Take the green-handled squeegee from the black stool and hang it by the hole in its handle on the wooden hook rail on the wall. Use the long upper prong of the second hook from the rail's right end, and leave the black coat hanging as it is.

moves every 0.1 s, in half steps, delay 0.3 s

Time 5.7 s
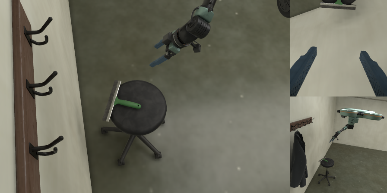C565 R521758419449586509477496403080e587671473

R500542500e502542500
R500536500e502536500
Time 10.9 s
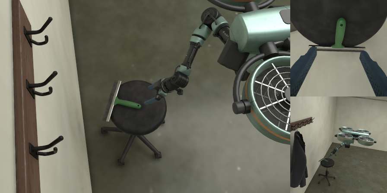C565 R521851419449586509477496403080e587764473

R500540500e502540500
R500534500e500534500
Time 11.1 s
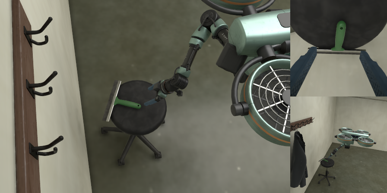C565 R521854419449586509477496403080e587766473

R500524500e500526502
R500516500e500518502
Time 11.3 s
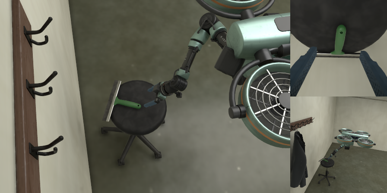C565 R521858419449586509477496403080e587771473

hold
hold
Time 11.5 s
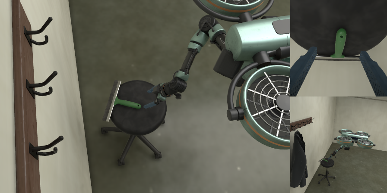C565 R521862419449586509477496403080e587776473

hold
hold
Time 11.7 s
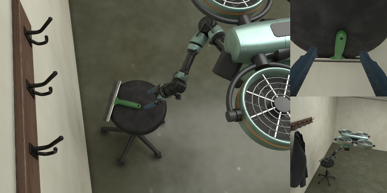C565 R521863419449586509477496403080e587777473

hold
R496506502499500492497
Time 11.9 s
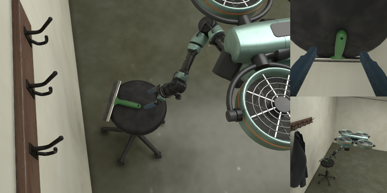C565 R521863419449586509477496403080e587777473

R490512501496500483494
R484516500494500477500
R480518502495500471496
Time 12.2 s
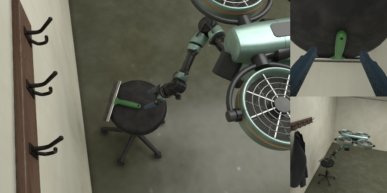C565 R521863419450586508477496403080e587777473

R478518502495500469500
R476518502493500467497
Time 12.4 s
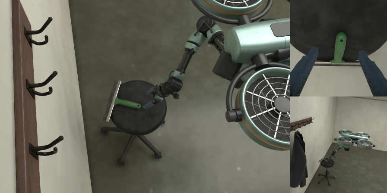C565 R519865419457590507477496403074e584776472

R478518502493500465500
R478518500493500465497
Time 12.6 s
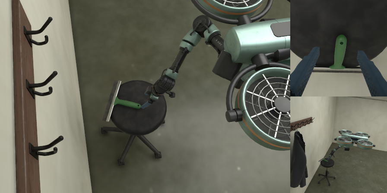C565 R516867419470595505476497403070e576772469

R478518500493500465500e450510461
R478518500493500465497e448516455
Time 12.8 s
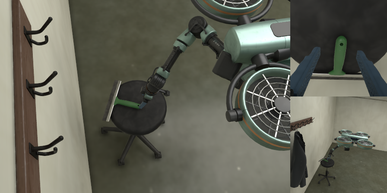C565 R514869420479598503476498403067e574771468

R476518502493500465500
R476520502493500467497
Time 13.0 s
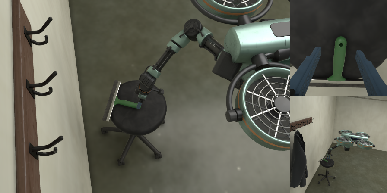C565 R511871420493600501476499403064e568771464

R478526502493500471500
R478530504494500477500
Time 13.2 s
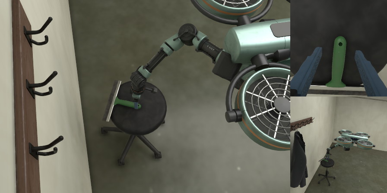C565 R508873420510599497476500403061e559775456

R479536506497500488500
R483542506
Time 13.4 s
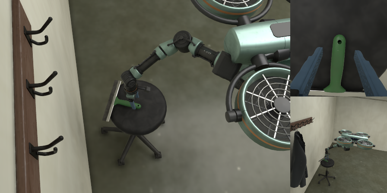C565 R506875420519598495476500403058e557777452

R487536505
R489526505
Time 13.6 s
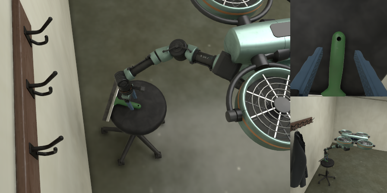C565 R504879420527596493476499403058e552783445

R494514503
hold
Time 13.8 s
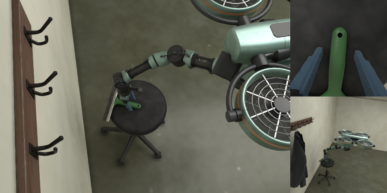C565 R502883420527596493476499403058e551787439

hold
R500500502502500500460
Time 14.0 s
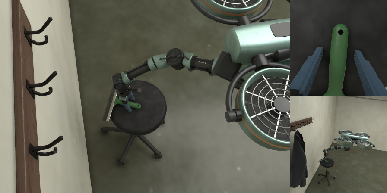C565 R501886421527596493476499403058e550789436

R500500502502500500460
R500500500500500500460
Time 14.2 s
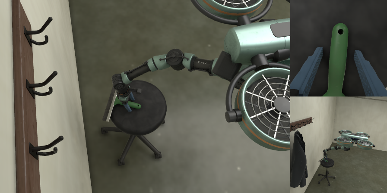C565 R501886421527596493476500403058e550789436

R500500500500500500460
R500500500500500500470
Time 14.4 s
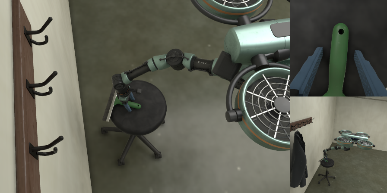C565 R501886421527596494476500403051e550789436

hold
hold
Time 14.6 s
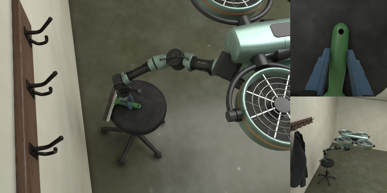C565 R501886421527596494476500403029e550789436

hold
R500482500
R500462500500502500500
R496446496502510504500e506456537
R495440489505518511500
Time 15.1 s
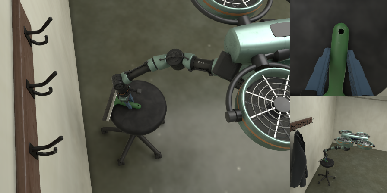C565 R501886421527596494476500403029e550789436

R493446487507526513500
R491456485507532515500
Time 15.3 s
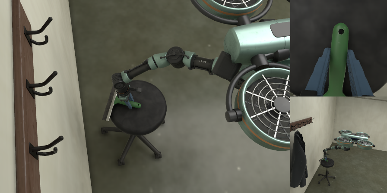C565 R501880421526596493475500403029e550784441

R490462483506532517500
R492464483504532517500
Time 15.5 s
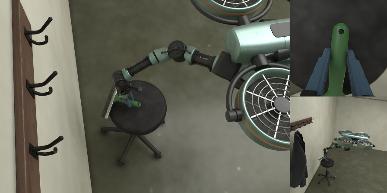C565 R501875420522597494469501405029e551781444

R492466483502534516500e510466521
R489466485502534516500
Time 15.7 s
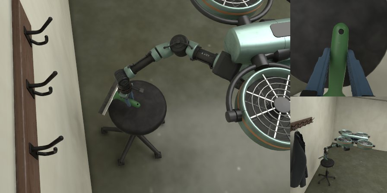C565 R500870418516598494458502409029e553777448

R491466485500534516500
R491466485500534516500
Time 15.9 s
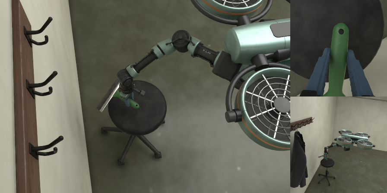C565 R499866416509599495447500415029e555773451

R490466483498532516500
R490466483498532516500
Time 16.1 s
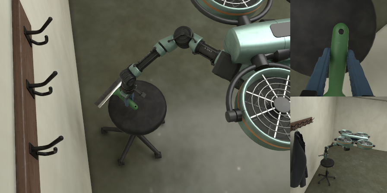C565 R497862414500600495434497425029e557768454

R491466485498534516500
R491466485496534518500e509474509
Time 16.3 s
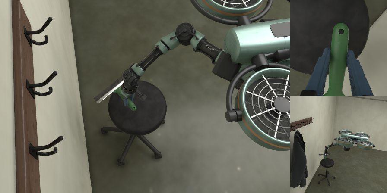C565 R497858412494600495425492434029e558765456

R491466485494532518500e507476507
R492468483492532515500e509476507
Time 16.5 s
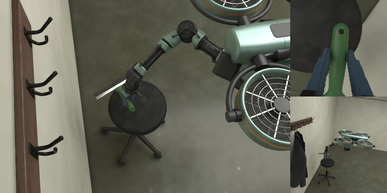C565 R495854410487599496418487444029e559762457

R492466483492532517500e509484507
R489464485492532517500e511488509
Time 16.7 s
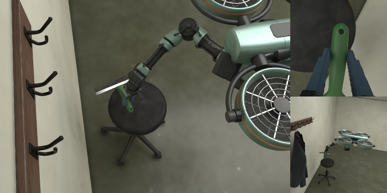C565 R494850409479598496413480455029e560760458

R489464485490532517500e506492505
R492466483490532517500e506494505
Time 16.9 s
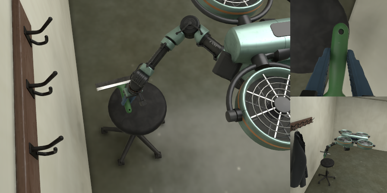C565 R494848407475597496410475464029e561758458

R492466483488530517500e506498505
R493466485488528517500
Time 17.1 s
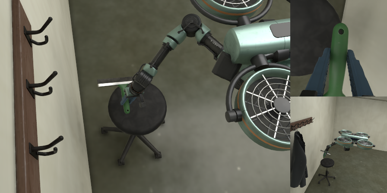C565 R492843405466594497408466479029e562757459

R493470487488526515500e507516507
R493476489489522513500e507534507
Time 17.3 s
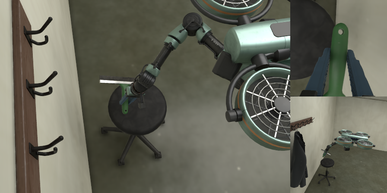C565 R492840404461592497409461489029e562756460

R495480491491516509500e507538509
R497484494495512508500e502524504
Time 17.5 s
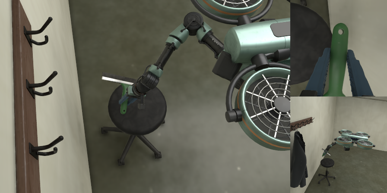C565 R491836402455589497411455501029e563756460

R498492496498506504500e500512500
hold
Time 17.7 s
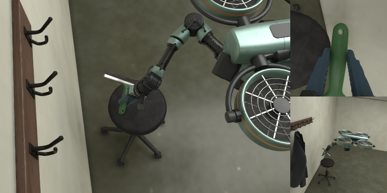C565 R490833400450586498414450512029e565762462

hold
R500500502
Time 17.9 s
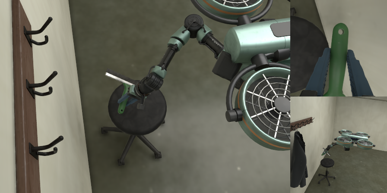C565 R490831400448585498416449516029e565763462

hold
hold
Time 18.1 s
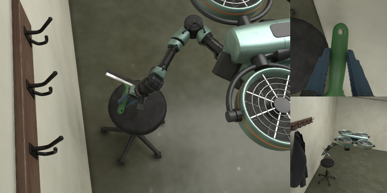C565 R490831400448585498416449517029e565764462

R500498500
R500490500e500490500
R500482500e498480500
R502474500e500472500
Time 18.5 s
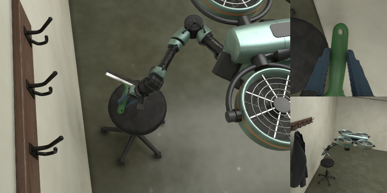C565 R490831400448585498416449517029e565764462

R502466500e500468500
R500458500e500462500
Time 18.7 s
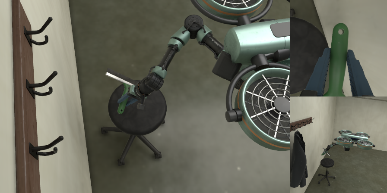C565 R489830400448585498416449517029e565762462

R500454500e500458500
R500452500e500456500
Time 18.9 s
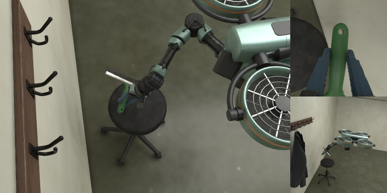C565 R490828400448585498416449517029e565760462

R500454500e500456500
R500460500e498458500
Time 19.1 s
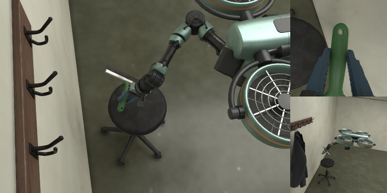C565 R490823400448585498416449517029e565756462

R500460500e498458500
R500456500e500456500
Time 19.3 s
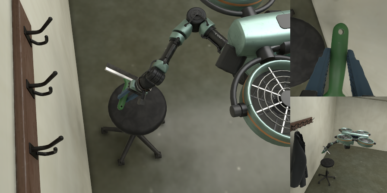C565 R490818400448585498416449517029e565751462

R500456500e500456500
R500462500e498462500
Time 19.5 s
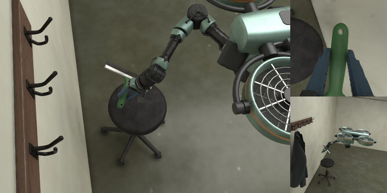C565 R490813400448585498416449517029e565746462

R500462500e500462500
R500462500e498460500
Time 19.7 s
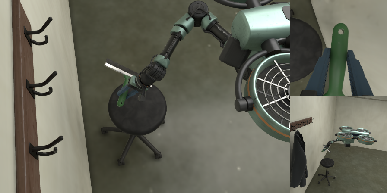C565 R490808400448585498416449517029e565741462

R500458502e500458500
R500456500e500456500
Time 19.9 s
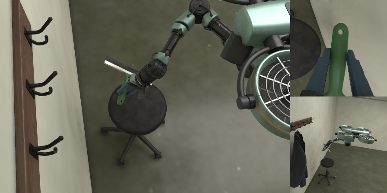C565 R490804400448585498416449517029e565737462

R500458500e500458500
R500466500e498466500
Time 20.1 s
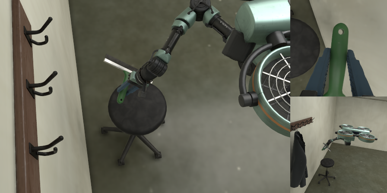C565 R490798400448585498416449517029e565730462

R500464500e500464500
R502460500e500460500
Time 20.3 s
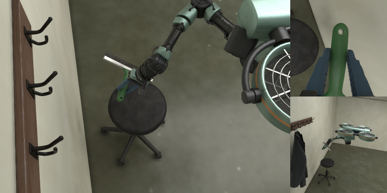C565 R490793400448585498416449517029e565725462

R502462500e500460500
R500464500e498464500
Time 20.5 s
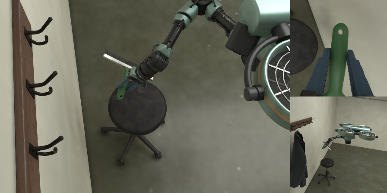C565 R490790400448585498416449517029e565722462

R500462500e500462500
R500460500e500460500
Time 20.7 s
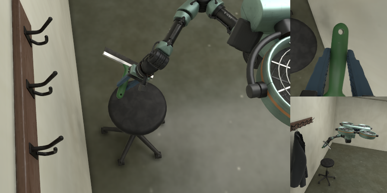C565 R490786400448585498416449517029e565719462

R500466500e498466500
R500464500e500464500
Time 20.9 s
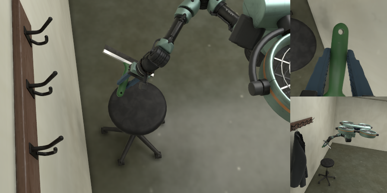C565 R490782400448585498416449517029e565715462

R500460500e500460500
R500464500e498464500
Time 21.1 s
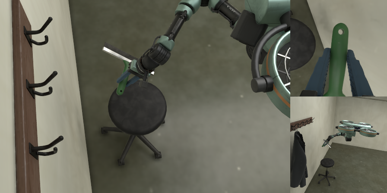C565 R490778400448585498416449517029e565711462

R500466500e500464500
R500470500e498464500
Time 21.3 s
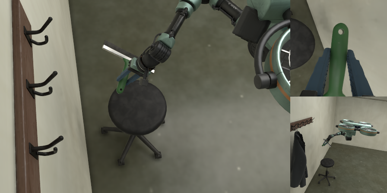C565 R490774400448585498416449517029e565707462

R500476500e498470500
R500484500e500480500
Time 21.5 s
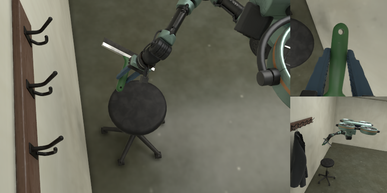C565 R490770400448585498416449517029e565703462

Re498492500
hold
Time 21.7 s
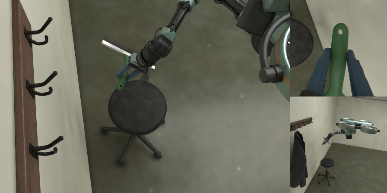C565 R490766400448585498416449517029e565699462

hold
hold
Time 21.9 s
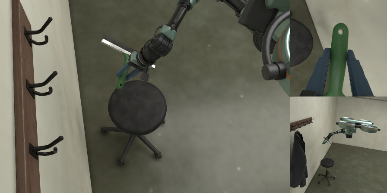C565 R490765400448585498416449517029e565697462

R502496500e500496500
R502490500e500490500
R500482502e500482500
